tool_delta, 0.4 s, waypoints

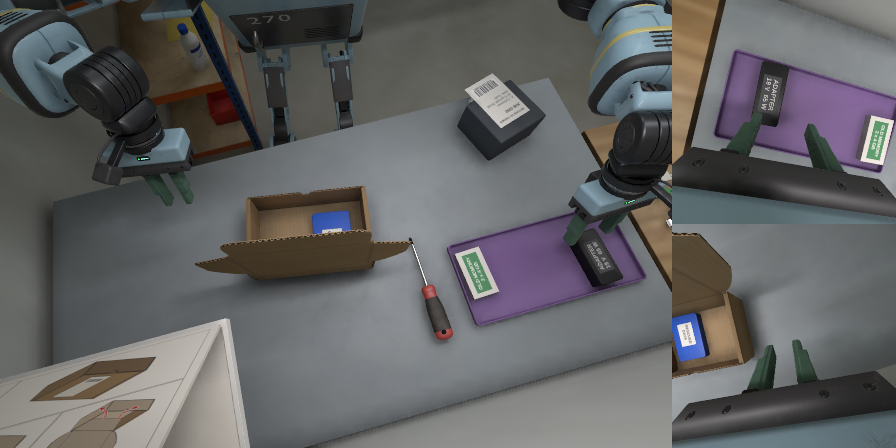R -295 552 241, 3 94 -33, -100 0 -10, 24. L 428 623 191, 9 94 -33, -96 -1 -29, 60. Base. Camera 703, -4 95 32, 100 4 0

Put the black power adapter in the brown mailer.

R500500500 L506483503500500499500 B500500500
